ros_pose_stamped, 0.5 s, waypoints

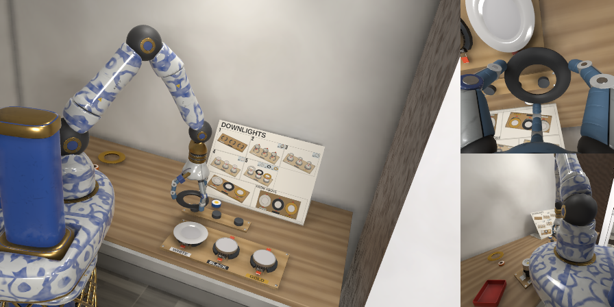R 229 -353 94, 0 0 -100, 83 56 0, 108, tips 0 -62 147, 55 31 147, -53 30 147. Base. Camera -986 -443 899, 89 -1 -45, 5 -99 13
pose: {position: {x: 0.2292, y: -0.3534, z: 0.0935}, orientation: {x: 0.470, y: 0.883, z: 0.002, w: 0.001}}
gripper: {position: 0.1081}
thumb: {thumb_x: 0.0000, thumb_y: -0.0624, thumb_z: 0.1471}
index: {index_x: 0.0550, index_y: 0.0311, index_z: 0.1466}
middle: {middle_x: -0.0528, middle_y: 0.0296, middle_z: 0.1471}
base: {forward: 0.0000, left: 0.0000, turn_left: 0.000}

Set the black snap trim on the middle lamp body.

pose: {position: {x: 0.1014, y: -0.4720, z: 0.0853}, orientation: {x: 0.411, y: 0.912, z: 0.001, w: -0.001}}
gripper: {position: 0.0935}
thumb: {thumb_x: 0.0000, thumb_y: -0.0536, thumb_z: 0.1473}
index: {index_x: 0.0420, index_y: 0.0241, index_z: 0.1470}
middle: {middle_x: -0.0404, middle_y: 0.0232, middle_z: 0.1470}
base: {forward: -0.0001, left: 0.0001, turn_left: 0.000}
